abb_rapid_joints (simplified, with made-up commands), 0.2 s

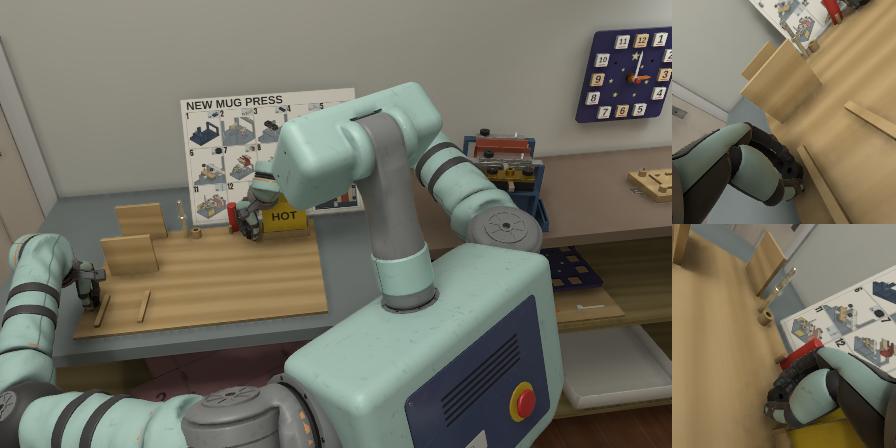R joints 117 51 -105 83 -123 57 -125, 702 -136 21, 1 0 -100, 100 0 1, 17, tips 13 25 104, 18 54 105, 3 55 105. L joints 79 50 -38 69 91 -78 20, 725 219 21, 0 0 -100, -87 50 0, 17, tips 13 -24 104, 18 -55 105, 3 -52 105. Torso joints 111. Base. Camera -189 367 688, 64 -55 -54, -67 -75 -3
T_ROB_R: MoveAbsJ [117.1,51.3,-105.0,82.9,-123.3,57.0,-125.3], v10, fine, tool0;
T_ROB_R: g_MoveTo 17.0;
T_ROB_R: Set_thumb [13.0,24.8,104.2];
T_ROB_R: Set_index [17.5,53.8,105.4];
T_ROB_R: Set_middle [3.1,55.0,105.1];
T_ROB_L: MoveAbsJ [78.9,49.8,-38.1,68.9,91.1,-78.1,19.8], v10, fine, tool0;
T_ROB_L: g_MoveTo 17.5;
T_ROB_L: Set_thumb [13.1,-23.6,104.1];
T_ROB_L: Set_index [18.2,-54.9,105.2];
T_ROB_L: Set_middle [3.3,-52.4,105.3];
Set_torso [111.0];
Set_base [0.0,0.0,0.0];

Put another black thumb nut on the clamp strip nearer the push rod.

T_ROB_R: MoveAbsJ [117.1,51.4,-105.0,82.9,-123.2,57.0,-125.4], v10, fine, tool0;
T_ROB_R: g_MoveTo 2.0;
T_ROB_R: Set_thumb [14.0,36.1,101.1];
T_ROB_R: Set_index [17.0,45.1,102.5];
T_ROB_R: Set_middle [3.3,49.7,103.3];
T_ROB_L: g_MoveTo 2.5;
T_ROB_L: Set_thumb [13.7,-35.1,100.9];
T_ROB_L: Set_index [17.5,-47.4,103.3];
T_ROB_L: Set_middle [3.3,-47.9,103.5];
Set_base [0.0,0.2,0.0];
